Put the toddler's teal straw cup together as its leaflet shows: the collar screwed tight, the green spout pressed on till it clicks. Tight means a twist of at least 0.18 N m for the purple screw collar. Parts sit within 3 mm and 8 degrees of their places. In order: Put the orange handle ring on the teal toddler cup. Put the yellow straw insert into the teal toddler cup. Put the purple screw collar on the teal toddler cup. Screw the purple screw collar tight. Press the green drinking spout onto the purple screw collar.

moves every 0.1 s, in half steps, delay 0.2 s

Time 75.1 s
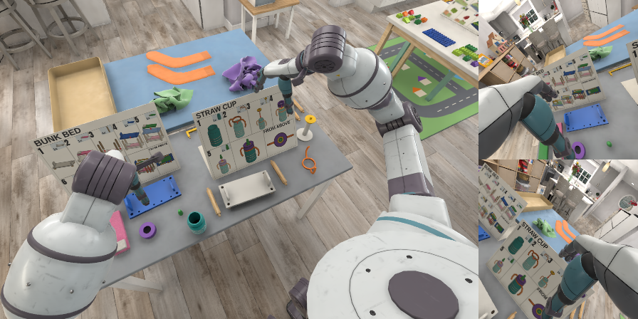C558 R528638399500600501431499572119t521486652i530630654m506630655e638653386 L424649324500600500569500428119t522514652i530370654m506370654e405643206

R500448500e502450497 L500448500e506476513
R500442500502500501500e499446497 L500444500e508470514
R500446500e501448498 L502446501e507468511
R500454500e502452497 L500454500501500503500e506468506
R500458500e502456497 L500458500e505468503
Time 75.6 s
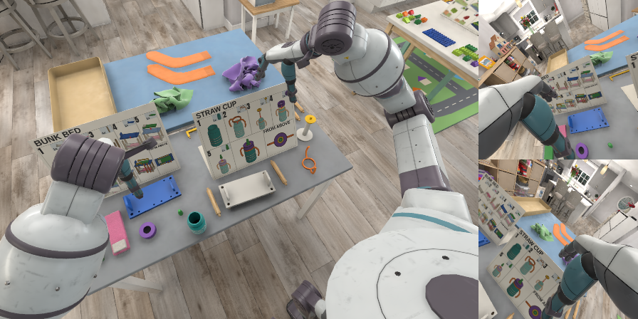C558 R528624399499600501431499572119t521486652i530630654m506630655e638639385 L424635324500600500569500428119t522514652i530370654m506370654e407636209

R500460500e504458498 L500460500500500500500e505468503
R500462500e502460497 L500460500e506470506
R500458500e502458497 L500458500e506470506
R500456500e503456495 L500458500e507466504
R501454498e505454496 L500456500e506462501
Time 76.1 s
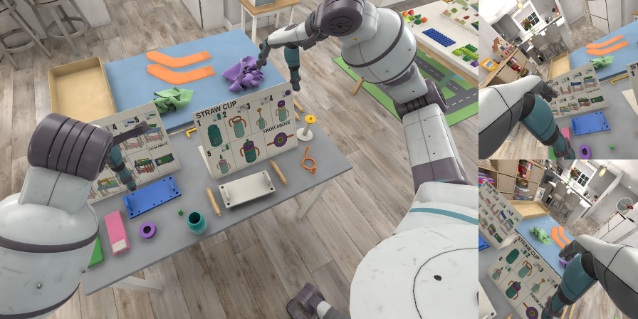C558 R528613399499600501431499572119t521486652i530630654m506630655e639628384 L424623324500600500569501428119t522514652i530370654m506370654e409628210

R501456498e506454494 L500458500e506462501
R500456500e506454494 L501454498e506462501
R500458500e506454494 L501456498e507464500
R500456500e506452494 L500454500502500501500e509462501
R500452500501500503500e507452492 L502454501e509460501
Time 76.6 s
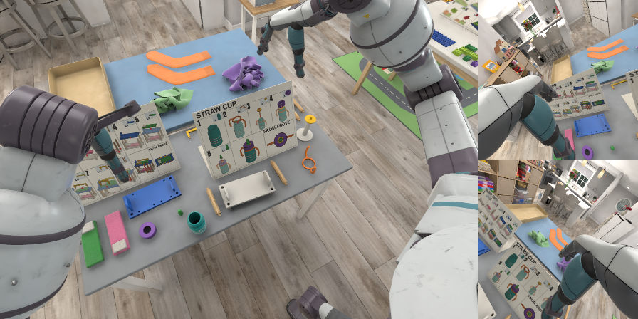C558 R529601399499600501431499572119t521486652i530630654m506630655e640615383 L424611323500600500569501428119t522514652i530370654m506370654e411617211

R501456498e509452492 L502458501e510460499
R503460499e508452491 L501460498e511462497
R502456501e505450491 L500456500e513458498
R500452500e506446490 L500452500e514456496
R501456498e509446489 L501456498e515458495
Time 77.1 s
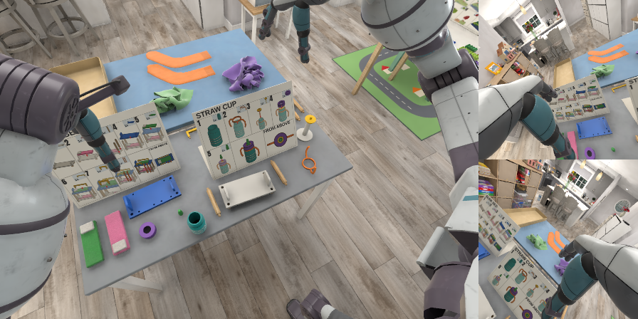C558 R529589399498600501431498572119t521486652i530630654m506630655e641602381 L425599324499600501569501428119t522514652i530370654m506370654e414606210

R501462498e510450487 L499462497e516460493
R500464500e508452486 L500464500e517464494
R499462502e509450484 L500462500e521464496
R499470502e510450483 L499470502e525466493
R499482502e514456480 L499482502e525470489
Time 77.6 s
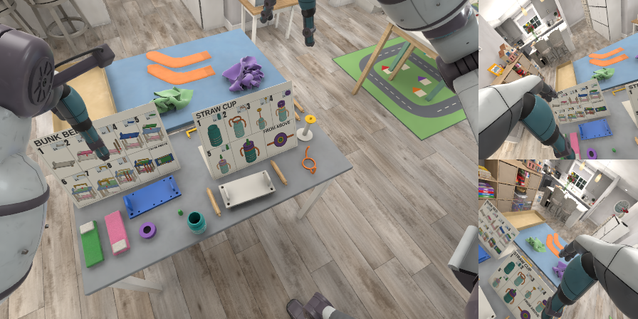C558 R529578399498600501431498572119t521486652i530630654m506630655e643588378 L425588323499600501569501428119t522514652i530370654m506370654e418596209

R499492502499500497500e508470486 L499494502498500499500e521486496
R498502503e501488494 L497506501e514506504
R496510502498500499500 L496514502498500499500e506514506
Le500504504
R500492500
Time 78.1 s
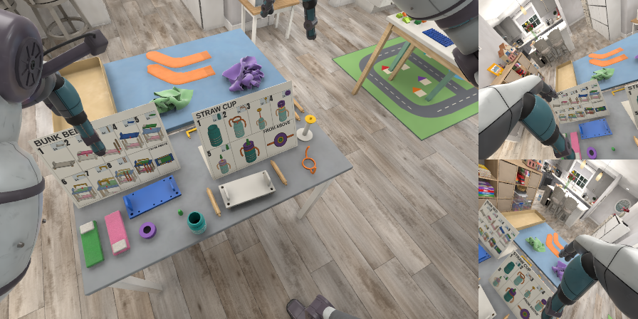C558 R528577399500600500431500572119t521486652i530630654m506630655e645582375 L424588324501600499569499428119t522514652i530370654m506370654e423594208

hold
hold
Li499500500m500502500
Li497500500m500524498
Li495500500m500554482
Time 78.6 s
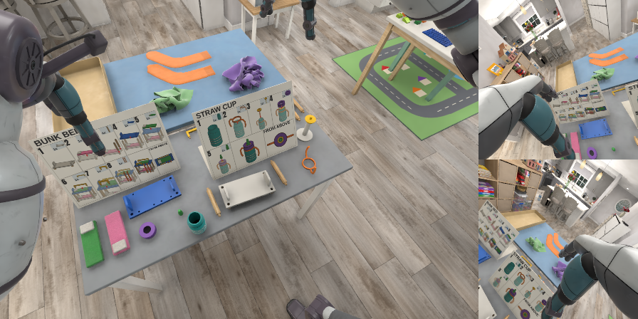C558 R528576399500600500431499572119t521486652i530630654m506630655e645582375 L424587324500600500569500428119t522514652i530370654m506370654e423594209

Li493500499m502566454
Lm503548449
Lm502521463
hold
Lm500502492
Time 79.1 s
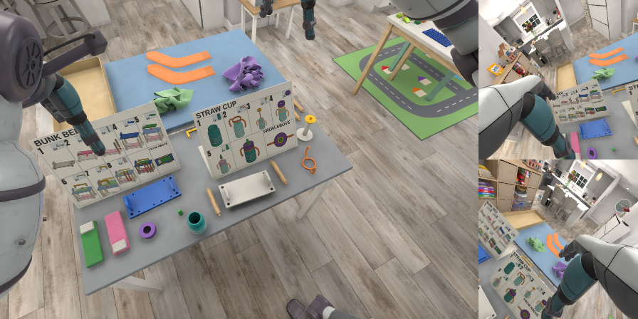C558 R528576399500600500431499572119t521486652i530630654m506630655e645582375 L424587324500600500569500428084t522514652i522374654m508444602e423594209

Lm500500494
Ri499500500m500498500
Ri497500500m500476498
Ri494500500m501446482
Ri493500499m502433454
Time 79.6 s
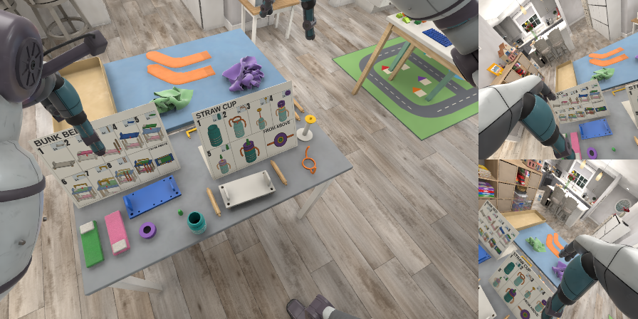C558 R528576399500600500431499572119t521486652i529630654m506624654e645582375 L424587324500600500569500428083t522514652i522374654m508445593e423594209

Rm502452449
Rm502479463
hold
Rm500498492
Ri499499500m500500494
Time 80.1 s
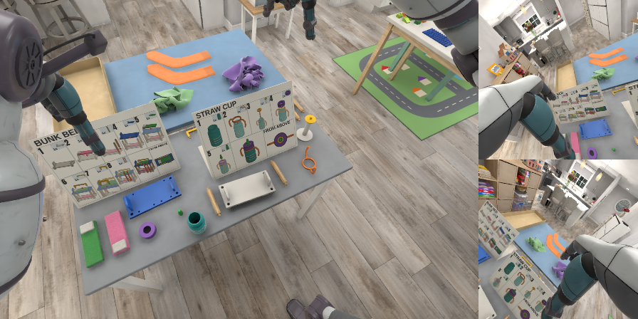C558 R528576399500600500431499572083t521486652i522626654m508554599e645582375 L424587324500600500569500428083t522514652i522374654m508445593e423593209

R503506499t500503501i499496500
R511518497t500507501i500493500
R522540494500498500500t500510501i500493499
R535564492500496500500t500511501i500493499
R547586490500494500500t500510500i500493499
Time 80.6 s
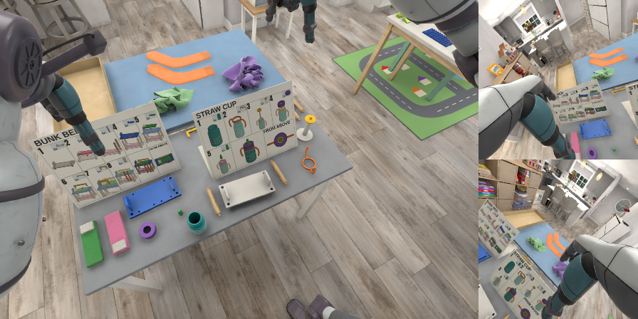C558 R530581399500600501430499572071t522493653i522616655m508555593e649583373 L424587324500600500569500428083t522514652i522374654m508445593e423593209

R557602489500494500500t500510500i500492500
R561610487499492502500t500511500i500490500
R560614484499492502500t500511500i500489500
R560614484497494501500t500511500i500489500
R559614486497494501500t500510500i500489500
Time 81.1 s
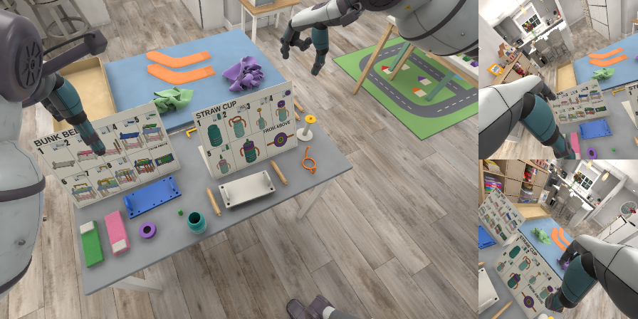C558 R545608395500600501426499567048t522510653i521602655m508554593e675584362 L424587324500600500569500428083t522514652i522374654m508445593e423593209

R558614487500494500500t500509500i501489500
R559614486500492500500t500509500i501489500
R561614487499492502500t500510500i501489500
R561614487499494502500t500510500i501495500
R561614487499494502500t500510500i501495500
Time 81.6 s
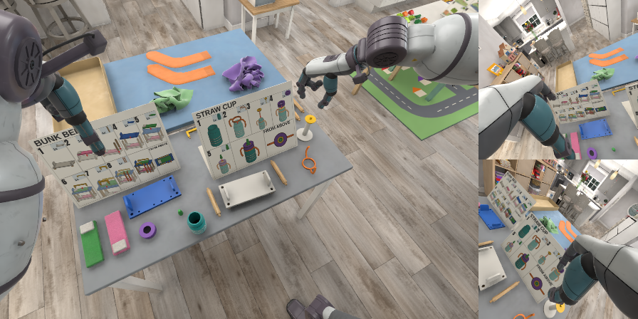C558 R560639392500600501422500562025t522524654i523585655m508554593e693575350 L424587324500600500569500428083t522514652i522374654m508445593e423593209

R561614487500494500500t500502499i500496499
R561614487500494500500t500509497i501487497m500500497
R559614486500492500500t500502500i500499500m500500501
R556612486500492500500t500502501m500500501
R555610488500494500500t500497501
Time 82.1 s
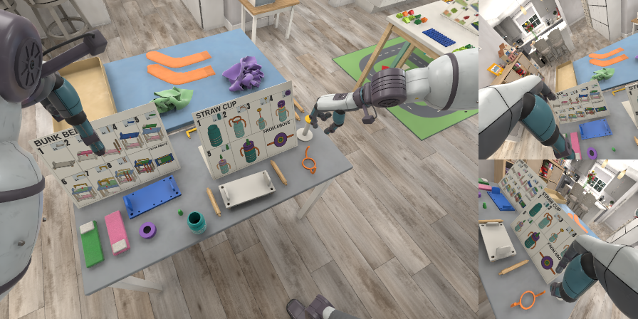C558 R577670388500600500418500557008t522536652i524574653m508554591e699568344 L424587324500600500569500428083t522514652i522374654m508445593e423593209

R547600490500496500500t501506499i501494499m500500498
R535584492500496500500t500501500i500501500m500499500
R522560494m500500501
R511536497i499505501m500500501 L500500500
R503518499500500500500
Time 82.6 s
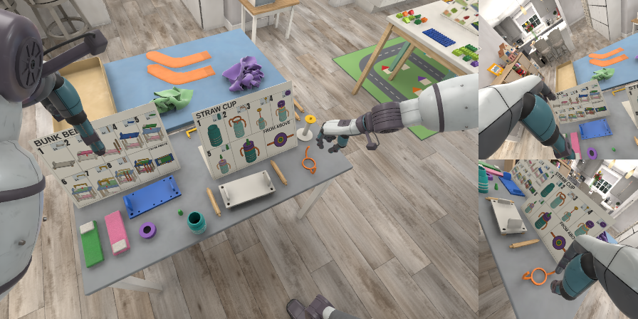C558 R588694385500600500415500553009t522536653i524578654m508554593e698572345 L424587324500600500569500428083t522514652i522374654m508445593e423593209

hold
hold
hold
hold
R495502493
R487504483
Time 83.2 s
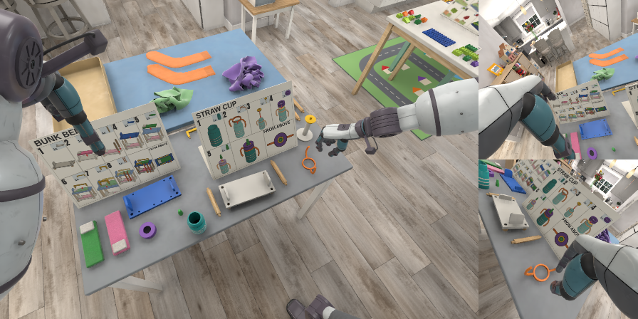C558 R588697385500600500415500553011t522536653i523580655m508554593e698573345 L424587324500600500569500428083t522514652i522374654m508445593e423593209

R477508468500502500500
R469510454500504500500
R465514448
R467520453500502500500
R476530465
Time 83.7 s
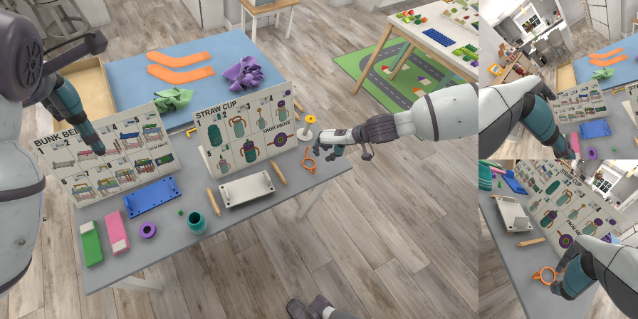C558 R582699377500600500416500555011t522536653i523580655m508554593e696578347 L424587324500600500569500428083t522514652i522374654m508445593e423593209

R487538479
R496544491
R499544497
R500536500
R500522500
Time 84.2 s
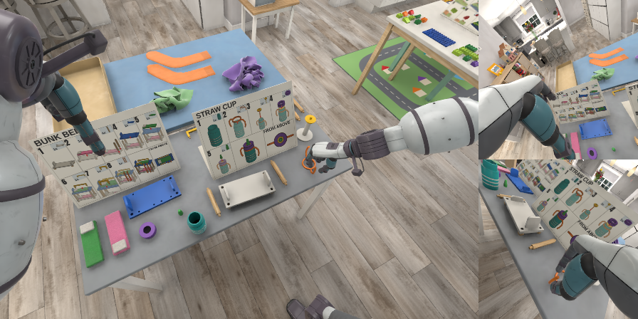C558 R578708371500600500417500555011t522536653i523580655m508554593e693587349 L424587324500600500569500428083t522514652i522374654m508445593e423593209

R499510502500502500500
R500502500
hold
Rt500502500i500498500
Rt500506500i501495500
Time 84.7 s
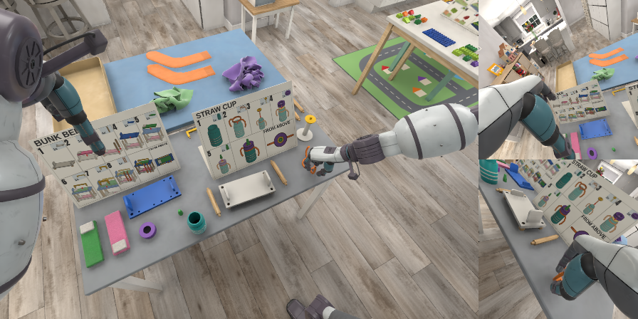C558 R578712371500600500417500556011t522536653i523580655m508554593e692589349 L424587324500600500569500428083t522514652i522374654m508445593e423593209

hold
Rt499505500i500495500
Rt499504500i500495500
Rt499504500i500495500
Rt500505500i501495500
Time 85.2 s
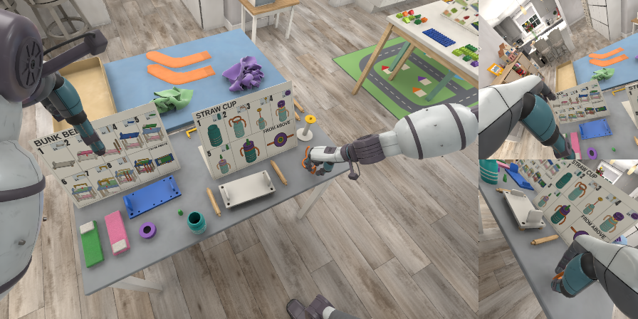C558 R578712371500600500417500556002t521542653i524575655m509554593e692589349 L424587324500600500569500428083t522514652i522374654m508445593e423593209

Rt501505500i501495500
Rt501500500i500497500
Rt501504498i501495498m500500499
Rt501509497i502491497m500500496
Rt501513496i502489496
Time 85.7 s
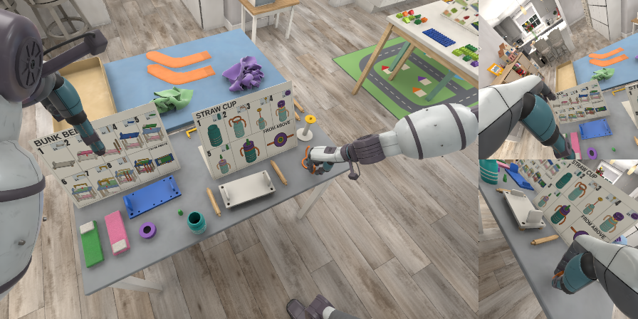C558 R578712371500600500417500556000t521544654i524570656m508554593e692589349 L424587324500600500569500428083t522514652i522374654m508445593e423593209

Rm500500496
Ri501489496m500500496
Rm500500496
Rm500500496
hold
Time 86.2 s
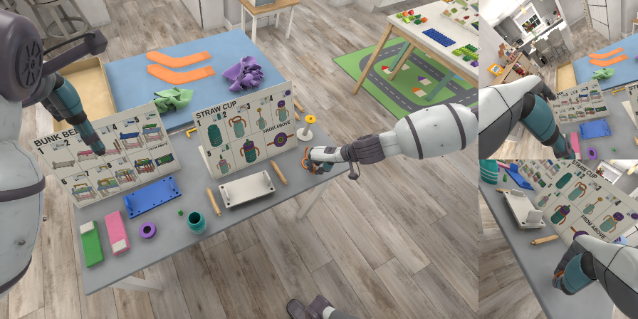C558 R578712371500600500417500556000t521546653i524569655m509554587e692589349 L424587324500600500569500428083t522514652i522374654m508445593e423593209

Rm500500496 L500502500t500498501i500502501
R500490500 L506508501504498498500t500495501i500506500
R500476500m500500496 L512520503507496492500t500492501i500509500
R497456501 L522540501513494485500t500490501i500509500
R493438500497500501500m500501498 L531558502522490478500t500489501i499509500
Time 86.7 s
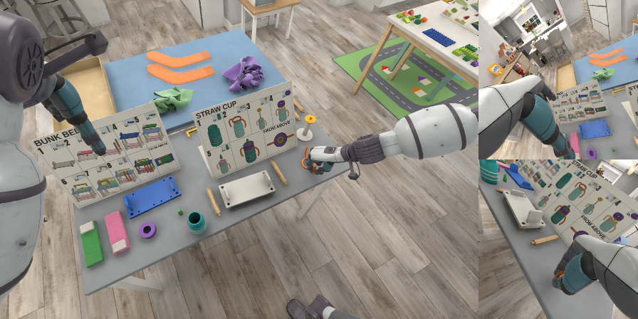C558 R578711371500600500417500556000t521546653i525569655m509554581e693587349 L425588324502600502570500428078t522511652i522380655m508445593e423596208

R480426498490502501500 L542576503528486472500t500492499i500510500
R463422497481506501500 L549586503530484469500t500495499i500511500
R442430497470510504500 L553592505531484467500t500494499i500511500
R424440495460512505500 L552592507533484466500t500491500i500511500
R413448494455514506500e461538528 L553596508533484466500t500489500i500511500e547604435
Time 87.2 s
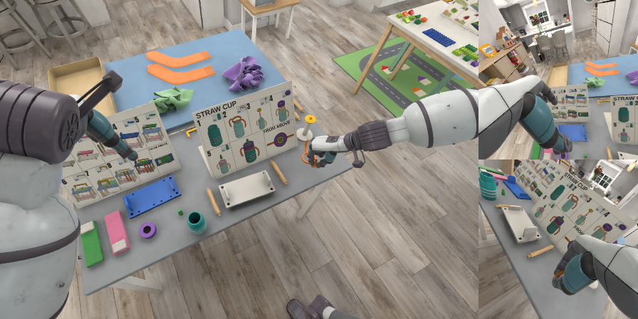C558 R572693370499600490419505558000t521546653i525569655m509555579e694582349 L437606326523594525577498437056t522497653i522396655m508445593e429619197

R405448493450516506500e450544534 L555598509534484464500t500489500i501511500e557604434
R401446491449516508500e443548534 L556598507534484464500t500489500i501511500
R400448489448516507500 L559600506534484464500t500490500i501511500
R402450490448516507500 L560602507536484465500t500490500i500505500
R404450491449518508500 L560602507536482465500t499490500i500505500
